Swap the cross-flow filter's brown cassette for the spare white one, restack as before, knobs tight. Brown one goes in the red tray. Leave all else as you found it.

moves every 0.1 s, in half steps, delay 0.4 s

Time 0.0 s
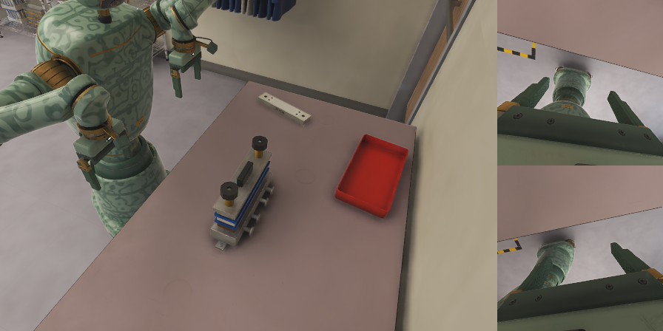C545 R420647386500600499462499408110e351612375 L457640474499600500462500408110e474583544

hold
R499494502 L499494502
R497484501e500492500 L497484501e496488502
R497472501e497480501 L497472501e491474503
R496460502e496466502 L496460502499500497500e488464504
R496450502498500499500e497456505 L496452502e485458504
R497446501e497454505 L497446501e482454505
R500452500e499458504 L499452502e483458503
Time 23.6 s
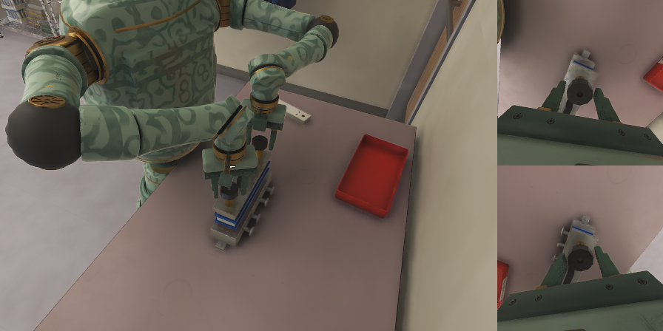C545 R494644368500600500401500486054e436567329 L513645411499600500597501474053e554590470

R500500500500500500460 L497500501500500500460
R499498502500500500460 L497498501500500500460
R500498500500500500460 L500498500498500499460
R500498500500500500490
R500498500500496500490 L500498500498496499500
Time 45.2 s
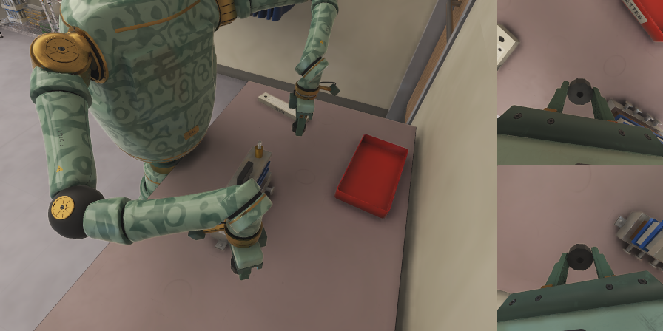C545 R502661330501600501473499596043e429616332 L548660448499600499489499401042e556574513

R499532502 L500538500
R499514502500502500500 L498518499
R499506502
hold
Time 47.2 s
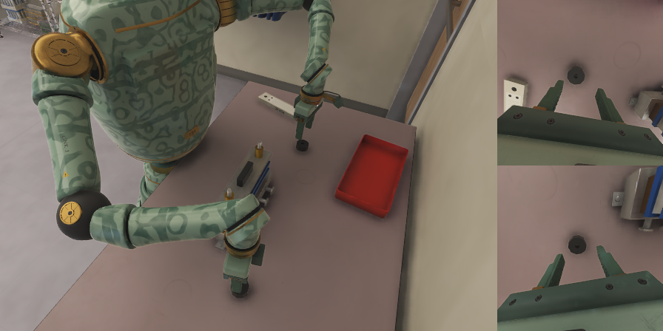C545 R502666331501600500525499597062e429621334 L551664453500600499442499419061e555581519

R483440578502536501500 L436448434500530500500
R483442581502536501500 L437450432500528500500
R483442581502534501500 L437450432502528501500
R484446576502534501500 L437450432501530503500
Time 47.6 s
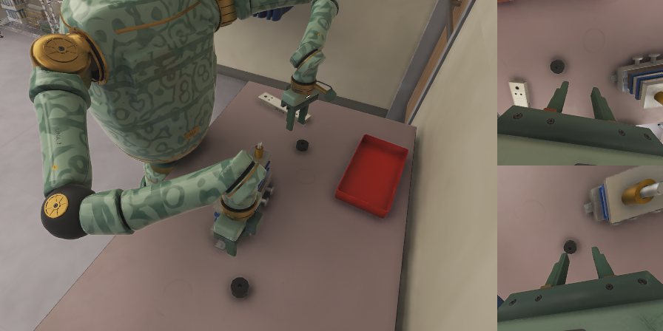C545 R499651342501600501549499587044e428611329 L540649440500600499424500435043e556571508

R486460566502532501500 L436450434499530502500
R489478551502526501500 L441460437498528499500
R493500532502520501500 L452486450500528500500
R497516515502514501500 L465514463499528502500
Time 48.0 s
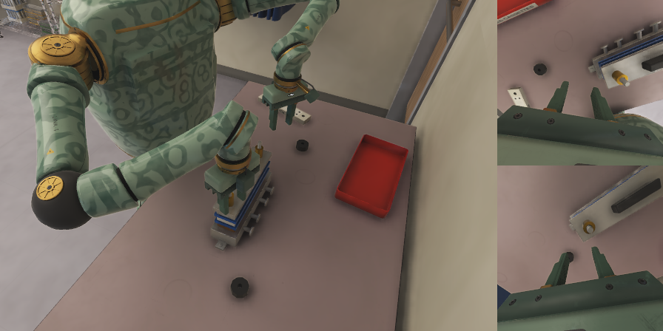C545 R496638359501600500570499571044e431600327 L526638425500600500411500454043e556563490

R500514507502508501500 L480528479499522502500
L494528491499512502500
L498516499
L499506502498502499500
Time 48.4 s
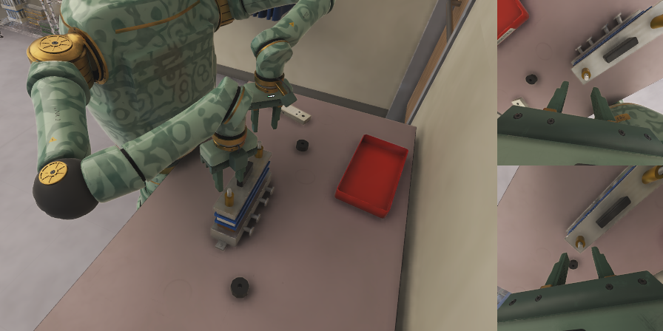C545 R494636368501600500582499557044e434593327 L514632413500600500403500474043e551558473

R498498499
hold
hold
R500502500 L500500500
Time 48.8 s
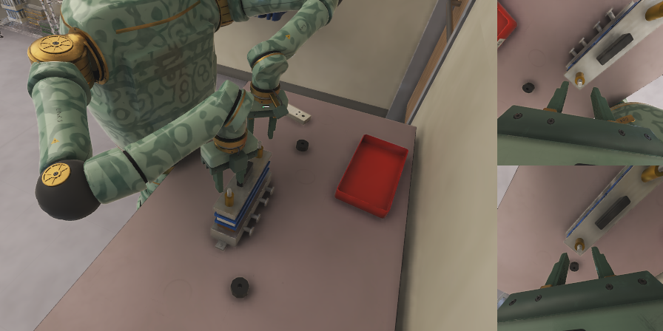C545 R494637369500600501584499555044e435594327 L513637410499600500402499482043e551562469

R500514500 L500512500
R499530502498498499500 L500528500
R500548500 L501548503502498501500
R500558500e493550510 L501558503
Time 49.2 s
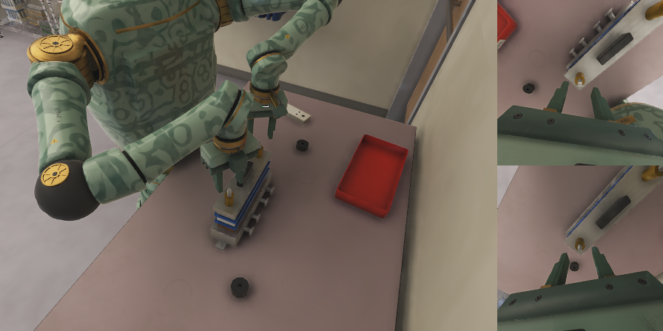C545 R494637369500600501584499555044e434594327 L512637411500600499401500483043e551562469

R500552500e493546510 L500552500
R499538502e494532508 L500536500
R499520502 L499518502
R500504500498498499500
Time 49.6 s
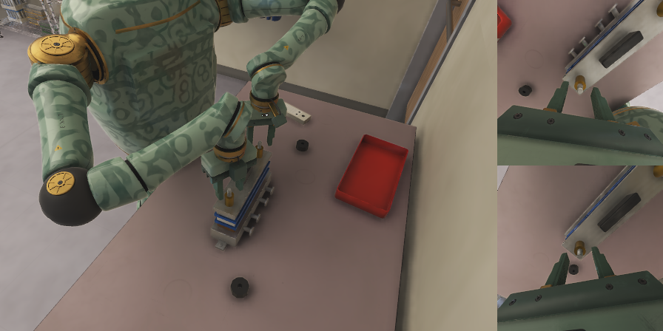C545 R494647369501600500583499555044e433602328 L513647411499600500402499482043e552569467

L499500502
R499498502500500500460 L500500500500500500460
R499498502500500500460 L500500500500500500460
R500500500500500500463 L499498502500500500475
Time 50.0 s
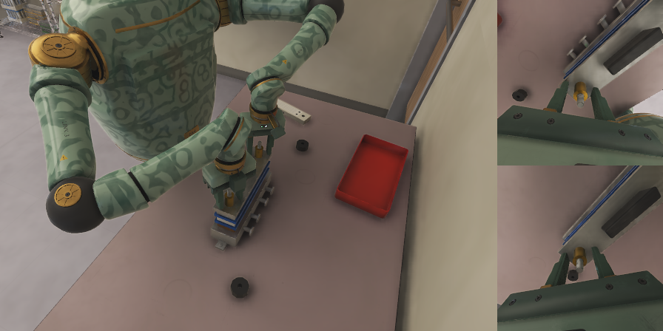C545 R494652369501600500583499556044e433606329 L513652411499600500402499482043e552572466

hold
R499496502 L500496500
R499486502500504500500 L500484500500502500500
R500470500500510500500 L500468500500504500500
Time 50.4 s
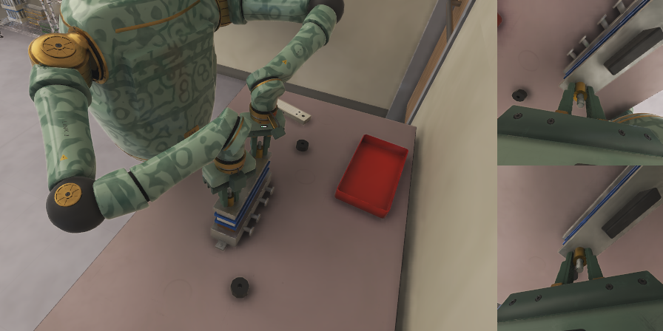C545 R494652369501600500583499556021e433606329 L513652411499600500402499482021e552572466

R500444500500516500500 L499444502500510500500
R499424502500522500500 L499426502500514500500
R499418502500526500500 L499418502500514500500
R498426499500524500500 L499428504500514500500
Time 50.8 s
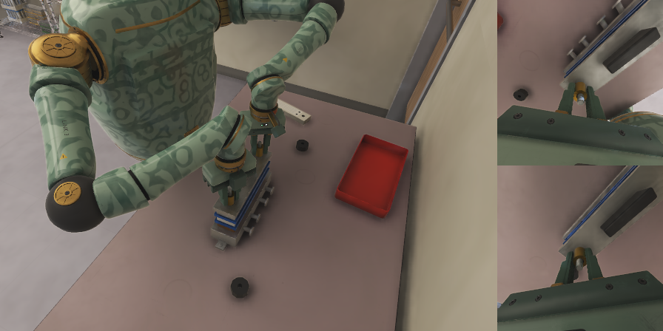C545 R494649369501600500585499553021e433603329 L513649411499600500401499484021e552570467

R494452491500522500500 L508454510500514500500
R486484481500522500500 L518488520500514500500
R478522468502524501500 L529524532500514500500
R471550458502526501500 L541552543500514500500
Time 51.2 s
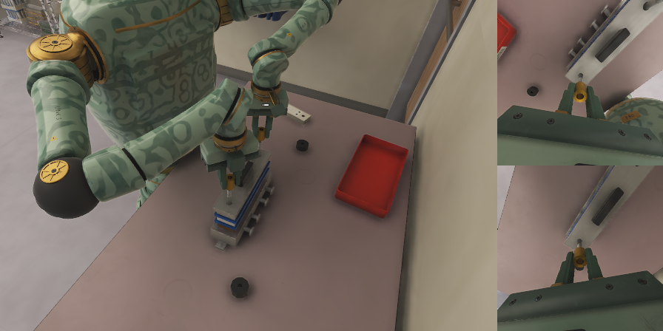C545 R494634369501600500592499539021e435592327 L513634411499600500400499493021e551562469

R462568449500528500500 L546566549500516500500
R460574446497530501500e434550491 L548572553501518498500e523568562
R459574443499532502500 L547572555501518498500
R461574444500532500500 L548572553500518500500
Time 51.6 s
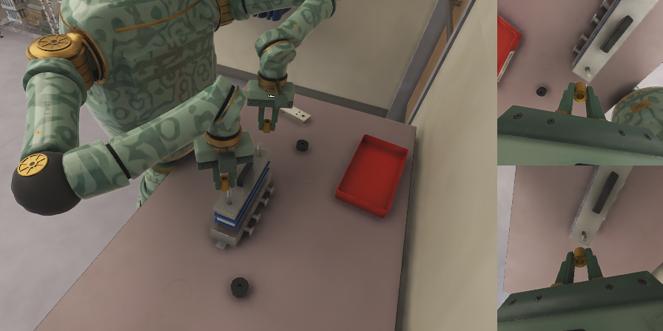C545 R489636362501600501598499520021e427590324 L519636418499600499400499505021e554565479

R465580449498532499500 L545576548500520500500
R469584457498532499500 L538582543501520498500
R475590466500534500500 L531590533501518498500
R481594475500534500500 L523594526500518500500
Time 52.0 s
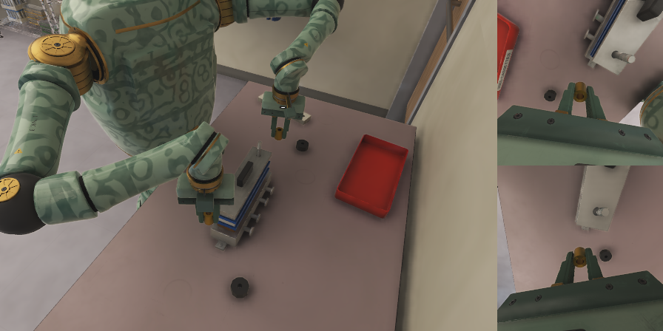C545 R482650351500600500600500499021e416598323 L529651428499600500402499517021e558576489

R489584485500528500500 L514586515500518500500
R495570494498522499500 L505572506498514499500
R497546498498514499500 L502548501498508499500
R500524500 L500526500
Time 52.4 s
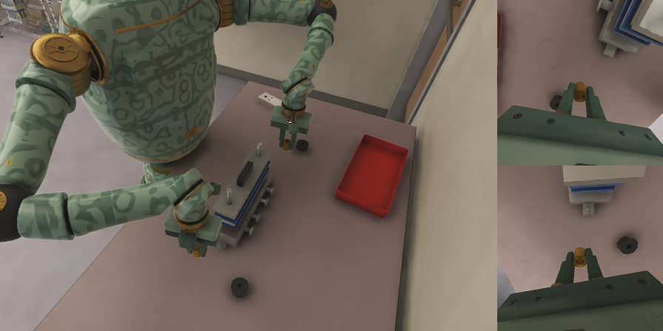C545 R475673342500600500596500470021e405608325 L537673437499600501406499533021e558592501

R501510503 L497510501
hold
hold
hold
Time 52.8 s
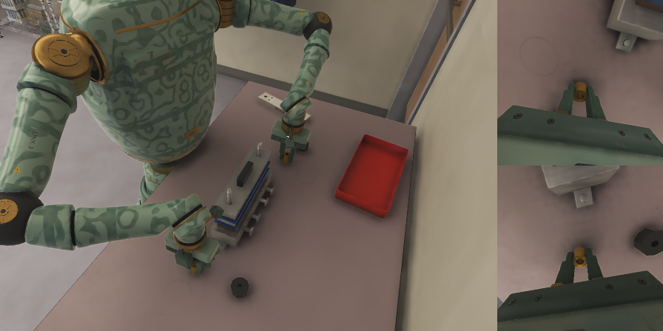C545 R475684340501600500592499460021e404613327 L538685438500600501408499540021e557599500

R498502499500500500522 L500500500500500500522
hold
hold
hold
R501492503 L500490500
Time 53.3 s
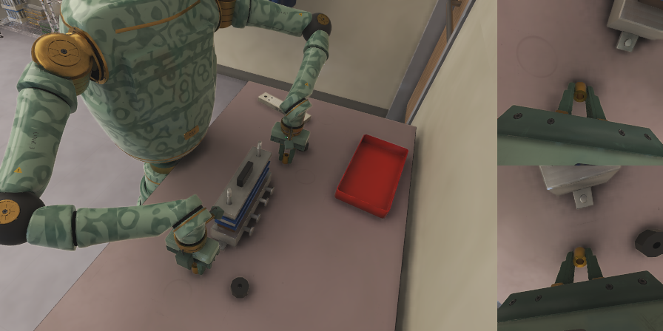C545 R475684341501600500592499460021e404613327 L538685438500600501408500540021e557599500

R501478503 L500476500
R500456500 L500454500
R500432500 L499428502
R499414502 L499408502
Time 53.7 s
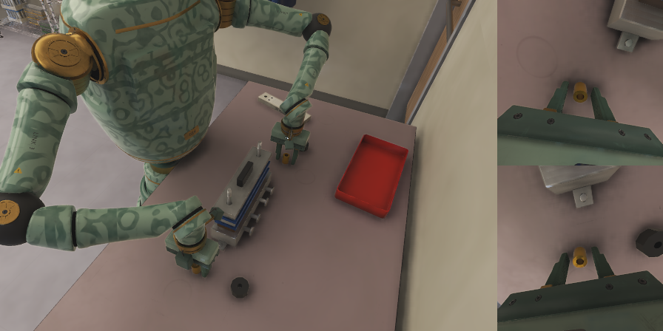C545 R475684340501600500592499460043e404613327 L538685438500600501408500540043e557599500

R499404502 L499398502
R503400499 L497394501
R507398497 L495394497
R511402495 L489398485
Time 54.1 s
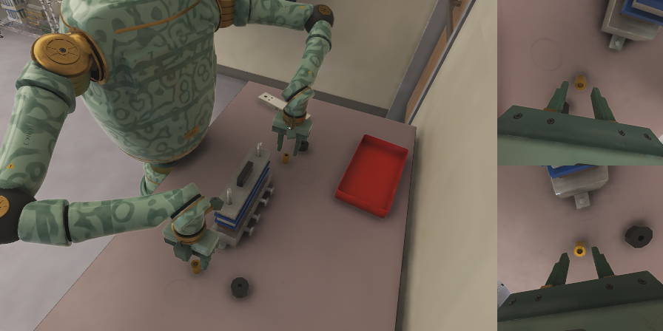C545 R475670341501600500592499460043e403607325 L538670438500600500408500540043e558591503

R517410490 L477406470
R519430486 L464422451503500499494
R518456488 L452442433
R513478492 L444464422
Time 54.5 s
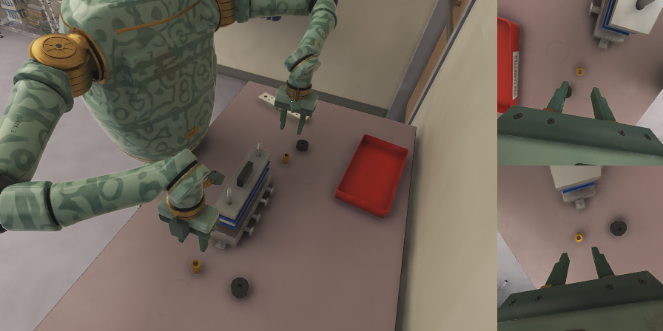C545 R476651340501600499592499460043e404599323 L538649437500600500408500540043e558581505

L442482416
R500498500 L440494415
L437500415
L437502412
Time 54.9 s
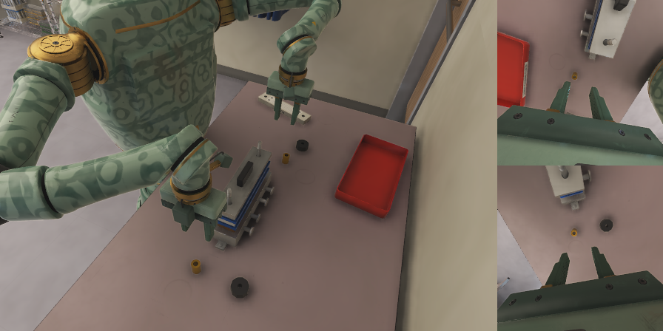C545 R480638338501600500592499460043e408591321 L529634425500600501408500540037e557568493

L437504412497500501500
L444516422
L457538439
L472548459
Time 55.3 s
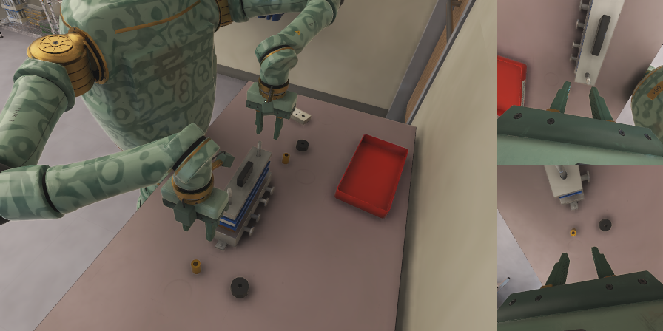C545 R480637337501600500592499460043e409591321 L515633406500600502408499540037e552564470

R502498501 L486542481
L496528495
L500512500
hold
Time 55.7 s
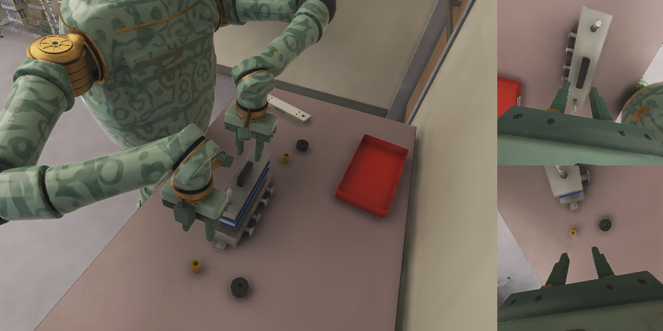C545 R480638337501600500592499460043e409591321 L504639390500600501408499540037e542569449

hold
L502508501
L502520501
L500534500499500502500
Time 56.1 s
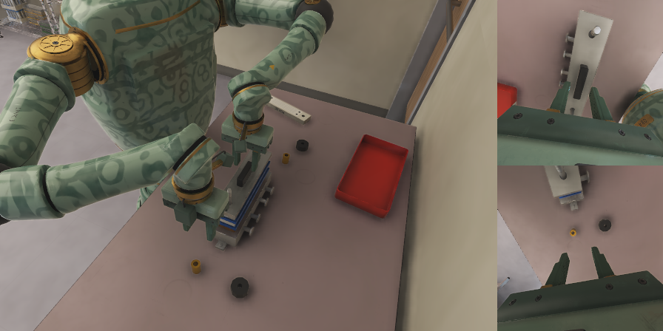C545 R480637337501600500592499460043e409591321 L503643389500600501408499540037e541571448

L499540502
L499536502
L500524500
L500510500
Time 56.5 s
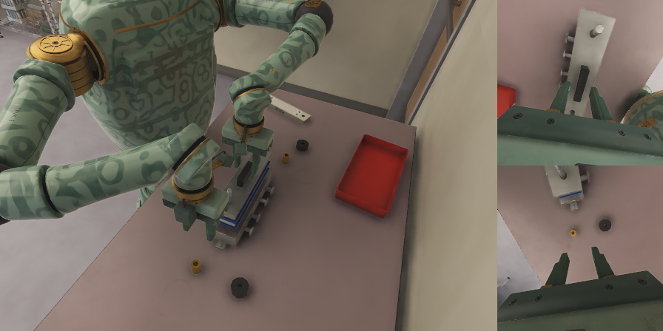C545 R480637337501600500592499460043e409591321 L503646389499600500408499540037e542573448

L499502502
hold
L499498502498502499463
hold
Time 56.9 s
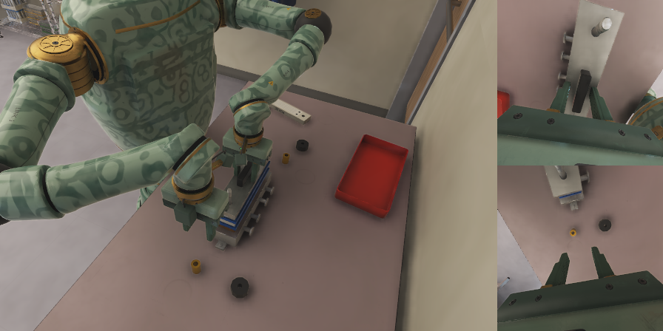C545 R480637337501600500592499460043e409591321 L504653389499600500408499540037e542579447

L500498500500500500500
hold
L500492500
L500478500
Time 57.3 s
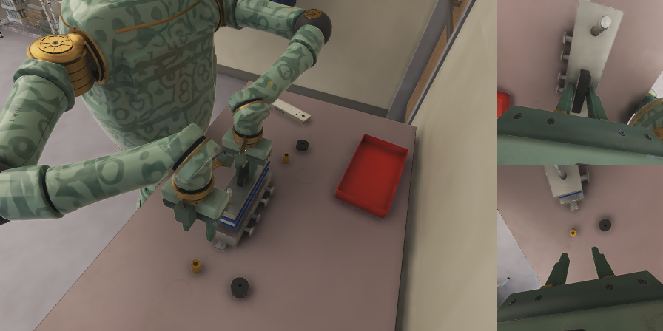C545 R480637337501600500592499460043e409591321 L503653389499600500409500541016e542579447

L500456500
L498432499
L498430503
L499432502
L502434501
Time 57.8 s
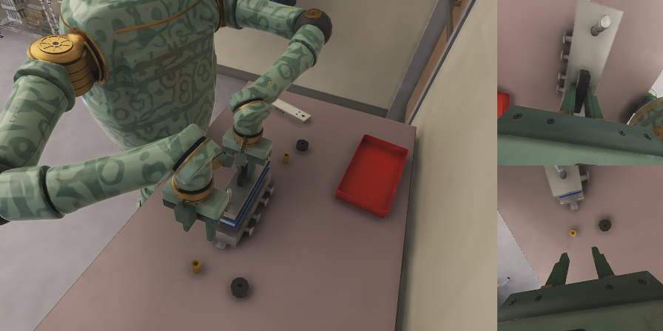C545 R480638337501600500592499460043e409591321 L504653389499600500409499540016e542578447

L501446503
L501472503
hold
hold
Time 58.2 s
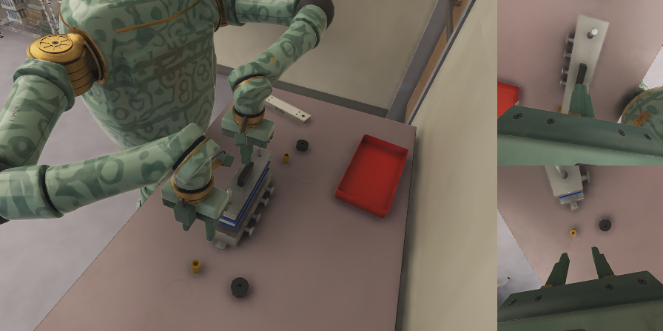C545 R480637337501600500592499460043e409591321 L503638389499600499409500540000e542568449

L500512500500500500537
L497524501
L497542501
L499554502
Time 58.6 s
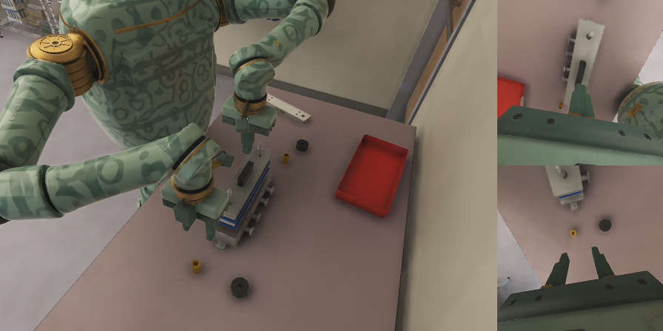C545 R480637337501600500592499460043e409591321 L504630389499600499409499540000e541563450

L499546502
L497530501
L497514501
L499504502501500498500
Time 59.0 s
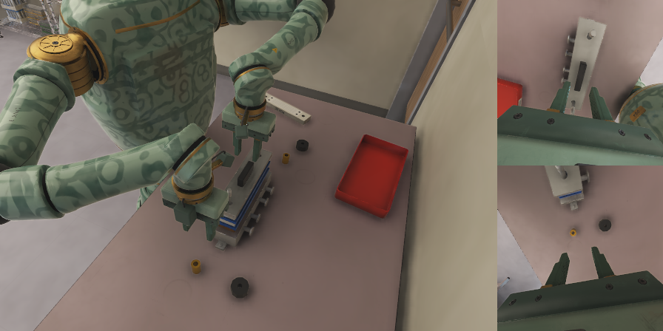C545 R480637337501600500592499460043e409591321 L504636389499600500409499540037e541567449

hold
hold
hold
hold
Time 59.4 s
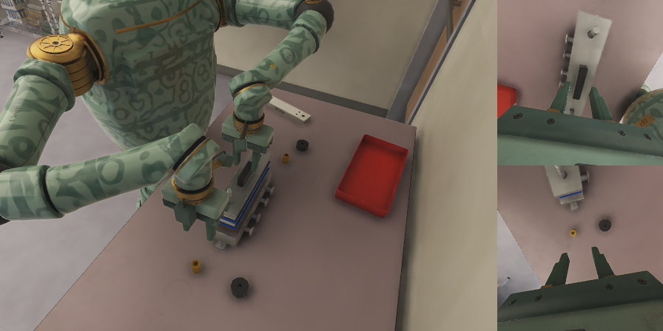C545 R480637337501600500592499460043e409591321 L503643389499600500409499540037e542572448

hold
L500498500
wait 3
L499508502
L499518502
L499532502
L500540500
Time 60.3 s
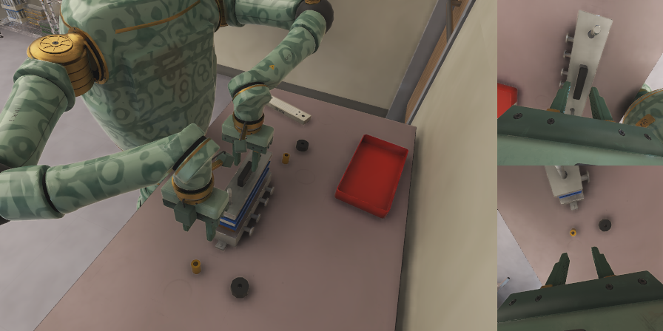C545 R480637337501600500592499460043e409591321 L503643389500600500409500540037e541571448

L500534500
L502524501
hold
hold
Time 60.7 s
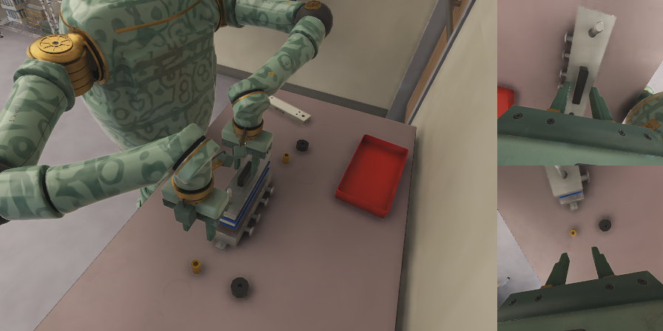C545 R480637337501600500592499460043e409591321 L503649389500600500409500540037e542574447

hold
L499500502499500502463
hold
hold
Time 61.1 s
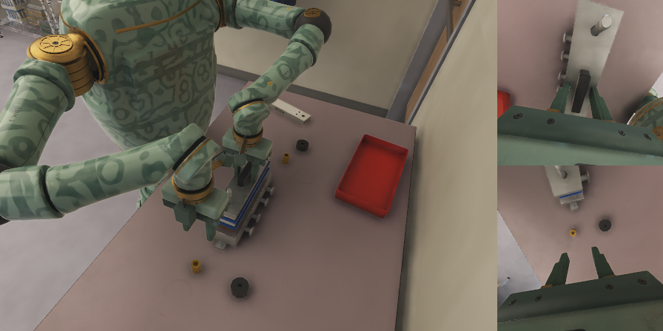C545 R480637337501600500592499460043e409591321 L504653389500600500409500540037e542578447

hold
L498492499
L498478499
L497456501
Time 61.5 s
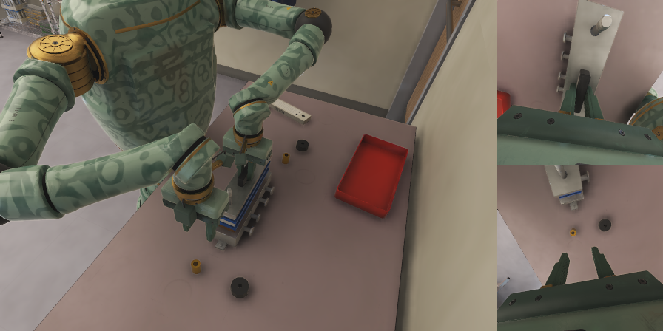C545 R480637337501600500592499460043e409591321 L504653389499600500409499540016e542578447

L499432502
L499412502498500499500
L497410501
L499414502
L500420500
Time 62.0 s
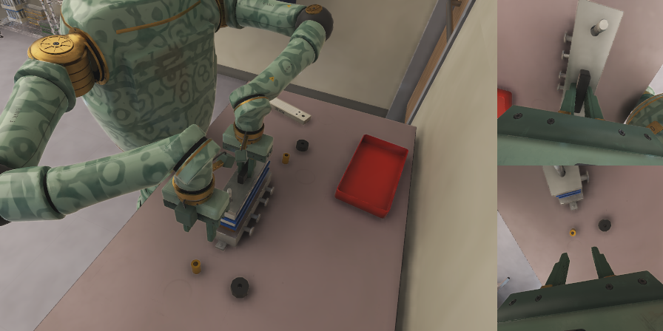C545 R480638337501600500592499460043e409591321 L504649389499600501408499540016e542576448

R502500508500500500537 L509430501
R506500519 L521448505
R514502539 L539480510
R526504561 L556516514
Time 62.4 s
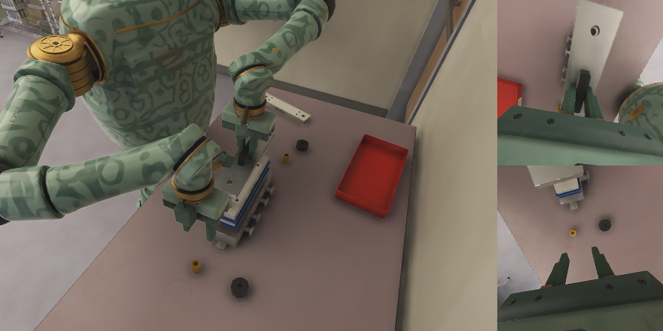C545 R480637337501600500592499460043e409591321 L504632390499600500409499540016e541565450

R533506579 L568544518
R537508587 L572554518
R538506589 L571556520
R537506591 L571554520
